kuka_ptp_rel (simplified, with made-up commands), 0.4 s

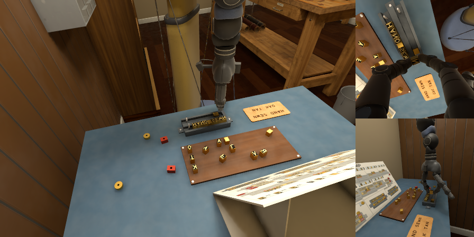R joints -2 107 -61 128 -27 -17 10, 248 -632 91, 0 0 -100, -14 99 0, 65, tips 0 -16 177, 15 16 178, -15 125 156. Torso joints 884. Base. Camera 353 -1179 528, -34 65 -68, 92 38 -10

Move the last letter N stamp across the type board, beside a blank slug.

PTP_REL {A1 1.26, A2 -1.58, A3 5.68, A4 -7.53, A5 -6.19, A6 6.94, A7 -0.86}
GRIP(49.8)
